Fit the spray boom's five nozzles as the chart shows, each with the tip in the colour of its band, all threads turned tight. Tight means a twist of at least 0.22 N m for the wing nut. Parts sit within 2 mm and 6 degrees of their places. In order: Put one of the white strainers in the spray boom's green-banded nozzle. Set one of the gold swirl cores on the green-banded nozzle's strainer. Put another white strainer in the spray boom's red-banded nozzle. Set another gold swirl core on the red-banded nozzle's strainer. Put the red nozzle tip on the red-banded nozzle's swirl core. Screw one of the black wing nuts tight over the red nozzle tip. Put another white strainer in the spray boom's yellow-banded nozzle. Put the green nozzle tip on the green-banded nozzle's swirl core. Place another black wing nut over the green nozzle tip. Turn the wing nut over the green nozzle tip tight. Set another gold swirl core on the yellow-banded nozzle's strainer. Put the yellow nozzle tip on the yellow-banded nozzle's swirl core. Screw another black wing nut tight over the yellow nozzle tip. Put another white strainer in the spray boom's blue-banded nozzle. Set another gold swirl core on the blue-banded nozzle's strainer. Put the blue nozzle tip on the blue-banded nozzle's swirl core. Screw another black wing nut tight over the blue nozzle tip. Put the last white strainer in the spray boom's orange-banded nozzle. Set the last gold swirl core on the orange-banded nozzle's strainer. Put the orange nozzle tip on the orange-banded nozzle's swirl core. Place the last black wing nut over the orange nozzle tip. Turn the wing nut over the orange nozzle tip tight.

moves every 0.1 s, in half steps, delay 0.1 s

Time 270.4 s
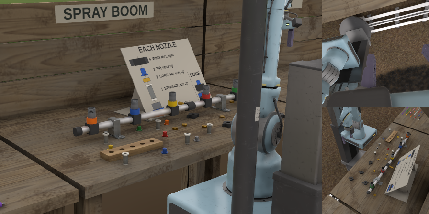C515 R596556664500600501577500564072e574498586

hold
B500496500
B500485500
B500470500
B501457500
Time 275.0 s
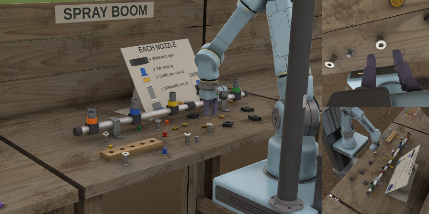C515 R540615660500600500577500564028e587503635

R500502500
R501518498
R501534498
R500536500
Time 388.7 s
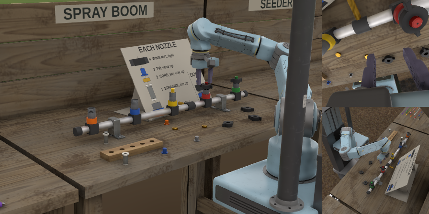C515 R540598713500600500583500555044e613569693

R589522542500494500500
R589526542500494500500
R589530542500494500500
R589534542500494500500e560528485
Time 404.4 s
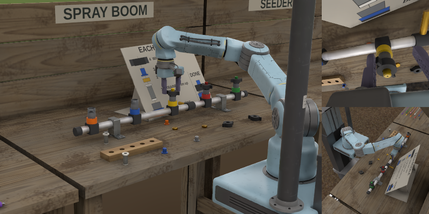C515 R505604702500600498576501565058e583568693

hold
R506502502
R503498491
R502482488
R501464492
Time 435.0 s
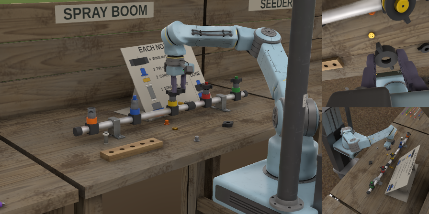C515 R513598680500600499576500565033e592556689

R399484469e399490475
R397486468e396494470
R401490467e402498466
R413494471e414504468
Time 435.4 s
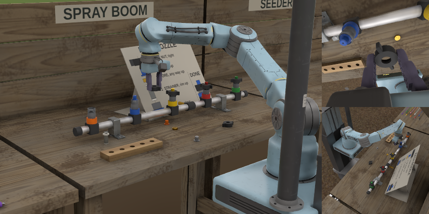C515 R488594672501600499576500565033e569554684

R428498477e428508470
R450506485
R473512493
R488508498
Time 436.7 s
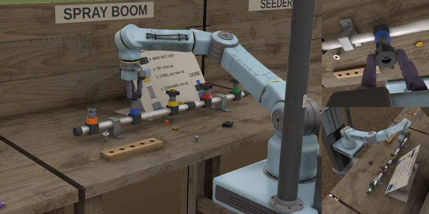C515 R473599668500600500576500565033e552558678

R500514500
R500512500
R500506500
hold
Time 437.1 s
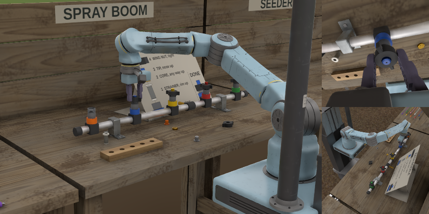C515 R473603668500600500576500564033e553560679

hold
R500500500
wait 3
R500500500500500500510
R500500500500500500507
hold
hold
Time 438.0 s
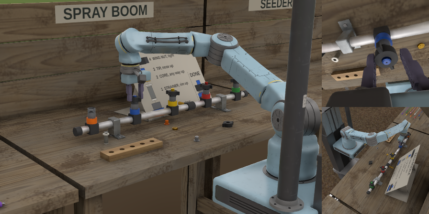C515 R473603668500600500576500565042e553560679

R497500503500500500518
R488502509
R486504516
R490502528
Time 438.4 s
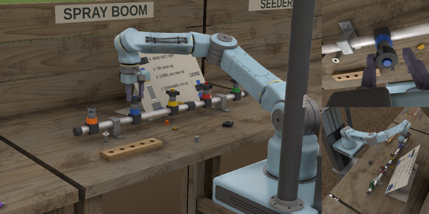C515 R473602668500600500576500564043e552560679

R499500538
R514500539
R529500533
R539500522
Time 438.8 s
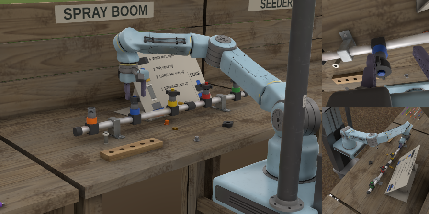C515 R472603675500600499576500565058e552562680

R541500510e540502520
R539500492
R535502478
R530500468
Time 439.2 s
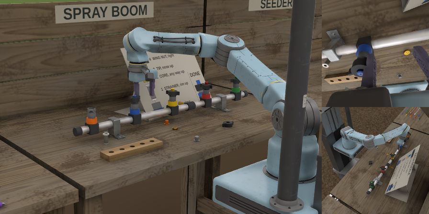C515 R480603678500600500576500564058e560562684

R521500465
R506500460
R491500459
R477500462
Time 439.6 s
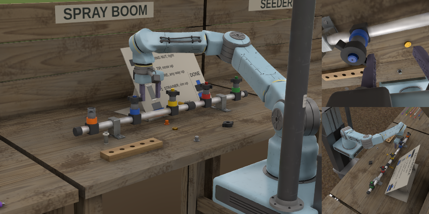C515 R485603670500600500577500564058e564558684

R468500472e465502486
R460500486e458510485
R458500500e460512486
R462502516e466512488
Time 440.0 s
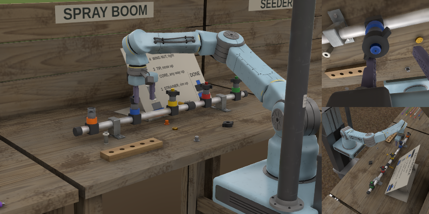C515 R478603664500600500576500564058e557558681

R469502527e475512491
R475502536e480514495
R484500539e489512500
R502500541e504510508
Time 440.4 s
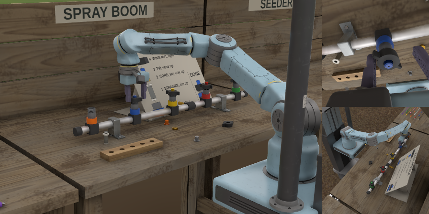C515 R471603669500600499576500565058e551561679

R518500538
R530500534
R537500521
R540500506
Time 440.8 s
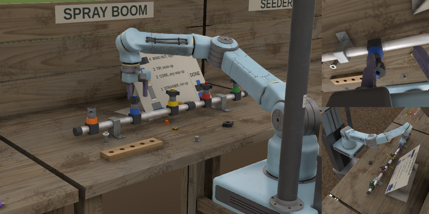C515 R474603677500600499576500565058e554562681

R539500491
R536500477
R528500468e521492505
R518500462e512494502
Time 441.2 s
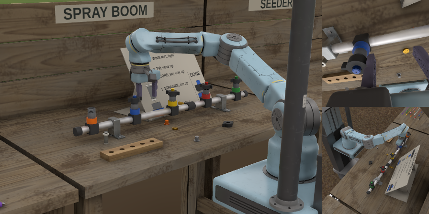C515 R482603677500600500576500564058e562560684

R506500460e499492497
R491500461e484492490
R474502465e471496486
R464502475e462500482
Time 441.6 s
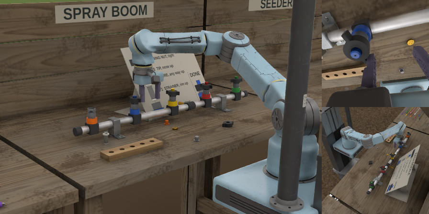C515 R484604668500600500576500564058e563558683

R460500486e459504484
R461500503e462510487
R464502519e468512489
R469502529e473516493
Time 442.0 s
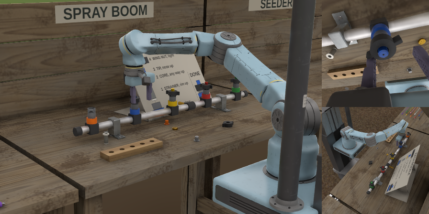C515 R476604665500600500576500565058e555559680

R475500534
R487500538
R502502541
R518502540
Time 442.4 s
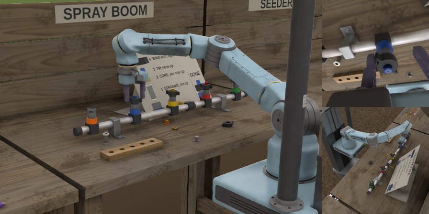C515 R471604671500600499576500565058e550562679

R531500532
R540500518
R543500504
R540500489e535494514
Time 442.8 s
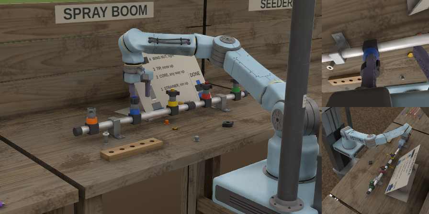C515 R477604678500600499576500564058e557562682

R534500476e528494510
R526500467e521490505
R518500462e513488500
R504500459e496490494
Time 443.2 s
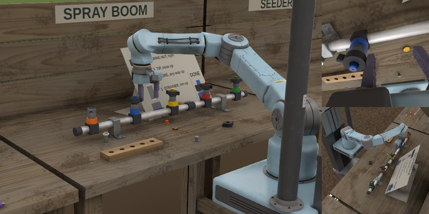C515 R484604674500600500577500564058e563560685

R489500460
R474500465
R464500475
R459500490
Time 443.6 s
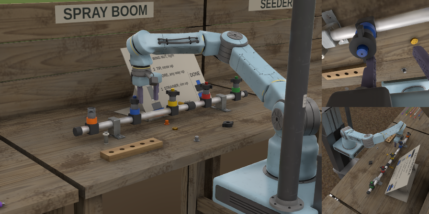C515 R483604667500600500576500564058e561558683

R458502504
R464502519
R470500530e477516494
R479500537e482518498
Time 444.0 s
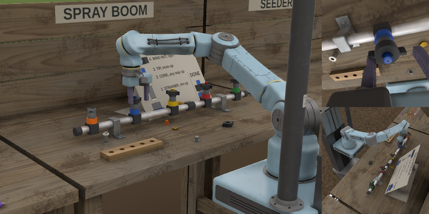C515 R474604666500600499576500565058e553560679

R487502538e489514500
R499502534e501508504
R508500526e508504507
R511500523e512502508
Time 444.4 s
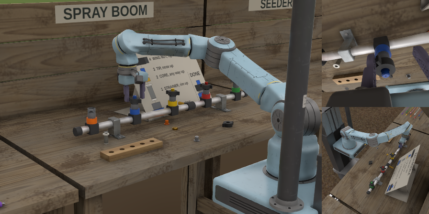C515 R471604673500600499576501565058e550563679

R513500524e513498507
R513500524e509498505
Re507500505
R513500524505502498500
